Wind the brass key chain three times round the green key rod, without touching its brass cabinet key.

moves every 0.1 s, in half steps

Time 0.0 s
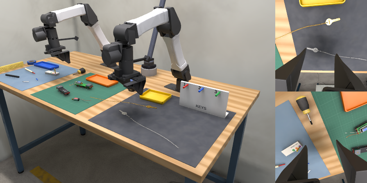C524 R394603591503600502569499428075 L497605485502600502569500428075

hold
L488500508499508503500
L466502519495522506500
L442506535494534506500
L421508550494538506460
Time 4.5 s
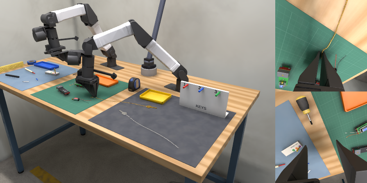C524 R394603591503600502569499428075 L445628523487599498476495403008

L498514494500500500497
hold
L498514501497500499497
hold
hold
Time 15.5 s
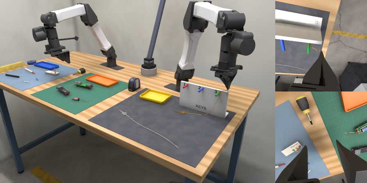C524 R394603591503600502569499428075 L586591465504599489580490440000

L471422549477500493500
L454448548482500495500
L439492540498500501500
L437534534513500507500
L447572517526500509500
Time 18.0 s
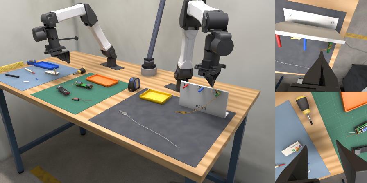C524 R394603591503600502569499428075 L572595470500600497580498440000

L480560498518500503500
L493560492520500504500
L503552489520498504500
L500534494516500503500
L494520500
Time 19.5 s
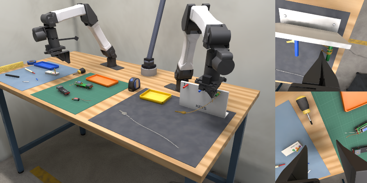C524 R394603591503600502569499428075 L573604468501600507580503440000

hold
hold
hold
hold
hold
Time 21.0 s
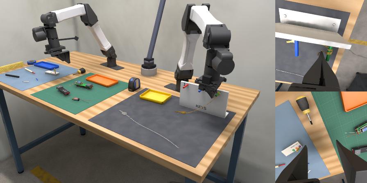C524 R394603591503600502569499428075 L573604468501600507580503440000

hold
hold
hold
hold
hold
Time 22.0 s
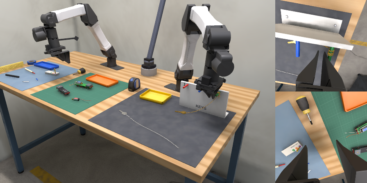C524 R394603591503600502569499428075 L573605468500600509580505440013

L491510499
L484498497497498503500
L470482491489500504500
L467454489477500501500
L476420491466500498500
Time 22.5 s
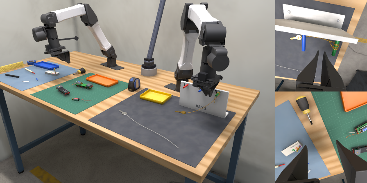C524 R394603591503600502569499428075 L569600467500600501580500440013

L488398495461500495500
L496392499459500496500
L497402505465500494527
L500422506472498496500
L499448504482498497500
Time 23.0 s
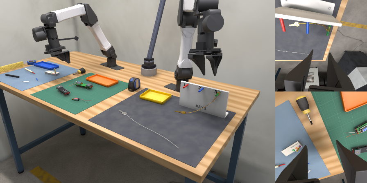C524 R394603591503600502569499428075 L568579467504596473580481443040

L499472503491500499500
hold
hold
hold
hold
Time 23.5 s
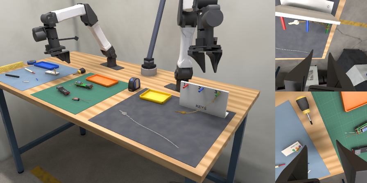C524 R394603591503600502569499428075 L568578467504596472580480443040

hold
hold
hold
hold
hold
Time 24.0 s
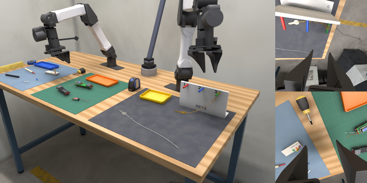C524 R394603591503600502569499428075 L568578467504596472580480443040

done
